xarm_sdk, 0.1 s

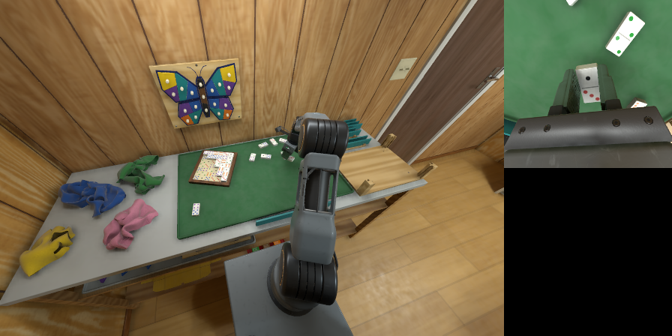R 573 -208 89, 16 13 -98, 62 -79 0, 27. Base. Camera 15 144 689, 64 -19 -75, -28 -96 0
arm.set_servo_cartesian([572.9, -207.7, 89.0, 179.9, -11.9, 38.3])
arm.set_gripper_position(241)
base.move(0.0, 0.0, 0.0)

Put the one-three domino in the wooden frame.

arm.set_servo_cartesian([592.3, -145.7, 90.0, 180.2, -12.3, 42.8])
arm.set_gripper_position(151)
